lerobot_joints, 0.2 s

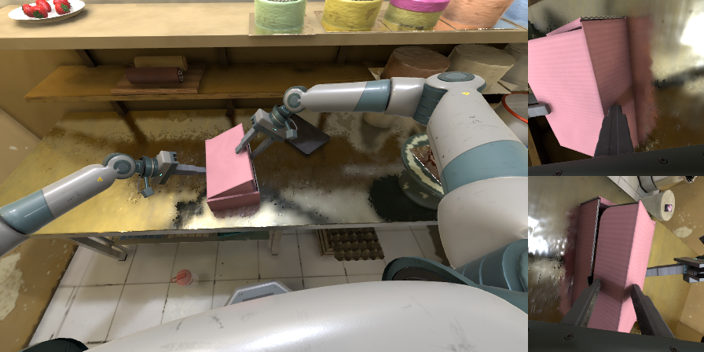R joints 83 39 -100 99 108 -43 48, 613 -46 130, 1 64 -77, 1 77 64, 55. L joints 50 51 -70 103 -88 38 -140, 611 128 68, 25 -74 -62, 1 65 -76, 0. Torso joints 766. Base. Head -12 54. Camera 127 -14 661, 57 -12 -81, -20 -98 0
{"right_j1.pos": 82.8, "right_j2.pos": 38.8, "right_j3.pos": -99.7, "right_j4.pos": 98.6, "right_j5.pos": 108.1, "right_j6.pos": -43.3, "right_j7.pos": 48.1, "right_grip.pos": 43, "left_j1.pos": 49.9, "left_j2.pos": 50.9, "left_j3.pos": -69.7, "left_j4.pos": 103.3, "left_j5.pos": -88.2, "left_j6.pos": 38.0, "left_j7.pos": -139.8, "left_grip.pos": 0, "t1.pos": 765.9, "forward.pos": 0.0, "left.pos": 0.0, "turn_left.pos": 0.0, "pan.pos": -11.5, "tilt.pos": 54.3}

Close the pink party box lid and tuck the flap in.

{"right_j1.pos": 81.9, "right_j2.pos": 39.0, "right_j3.pos": -99.2, "right_j4.pos": 98.3, "right_j5.pos": 108.5, "right_j6.pos": -42.6, "right_j7.pos": 46.9, "right_grip.pos": 42, "left_j1.pos": 49.9, "left_j2.pos": 50.9, "left_j3.pos": -69.7, "left_j4.pos": 103.2, "left_j5.pos": -88.1, "left_j6.pos": 37.9, "left_j7.pos": -139.8, "left_grip.pos": 0, "t1.pos": 765.9, "forward.pos": 0.1, "left.pos": 0.0, "turn_left.pos": 0.0, "pan.pos": -11.5, "tilt.pos": 54.3}
